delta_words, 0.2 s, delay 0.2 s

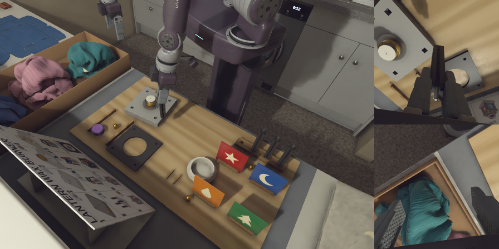R -271 514 909, 0 100 0, 56 0 -83, 94. L -56 550 562, -15 99 -5, 22 -1 -97, 19. Base. Camera 720, 4 78 63, 100 -6 0

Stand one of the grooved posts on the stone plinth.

R right 0 tipaway 0 L left 70 down 1 away 37 ccw 30 tipleft 1 close 8 B500500500
